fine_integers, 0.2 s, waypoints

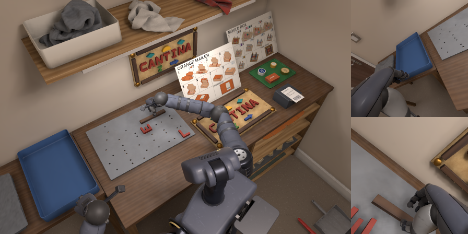R 688 -291 57, 0 0 -100, 97 -25 0, 17, tips 15 25 124, 15 69 125, 7 43 74, -10 41 66, -22 39 60. L 360 300 253, 0 0 -100, -100 0 0, 96, tips 15 12 123, 21 -106 124, 4 -106 125, -13 -107 122, -28 -104 102. Base. Camera -139 368 1246, 45 -46 -76, -74 -67 -3
68756,-29138,5674,24846,19146,-11,1675,1518,2456,12435,1516,6922,12538,669,4340,7381,-976,4053,6582,-2152,3870,5966,36013,30036,25272,22163,-22230,-8,9600,1507,1198,12309,2108,-10567,12423,399,-10621,12529,-1253,-10688,12155,-2814,-10443,10218,0,0,0

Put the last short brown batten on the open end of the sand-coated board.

68642,-29150,4413,25017,19103,77,1644,1522,2436,12429,1503,6943,12542,665,4340,7391,-979,4059,6588,-2130,3864,5965,36012,30014,25265,22162,-22227,-7,9600,1507,1198,12309,2108,-10567,12423,399,-10621,12529,-1253,-10688,12155,-2814,-10443,10219,7,0,1
